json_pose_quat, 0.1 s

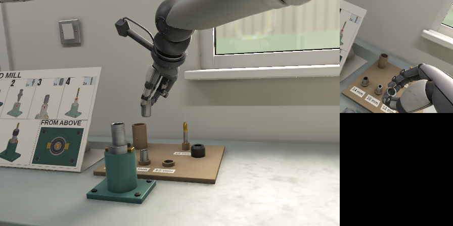R 468 -170 978, 7 49 -87, 99 -14 0, 14, tips 13 26 104, 20 52 105, 6 54 105, -8 36 47. Base. Camera -113 -314 1051, 97 16 -17, 16 -99 -4
{"arm": {"position": [0.468, -0.170, 0.978], "rotation": [0.169, -0.728, -0.635, -0.196], "gripper": 0.014, "thumb": [0.013, 0.026, 0.104], "index": [0.020, 0.052, 0.105], "middle": [0.006, 0.054, 0.105], "ring": [-0.008, 0.036, 0.047]}, "base": [0.000, 0.000, 0.000]}

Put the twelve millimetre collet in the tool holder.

{"arm": {"position": [0.444, -0.144, 0.994], "rotation": [0.190, -0.653, -0.712, -0.176], "gripper": 0.000, "thumb": [0.014, 0.034, 0.102], "index": [0.020, 0.048, 0.103], "middle": [0.005, 0.049, 0.103], "ring": [-0.008, 0.036, 0.048]}}
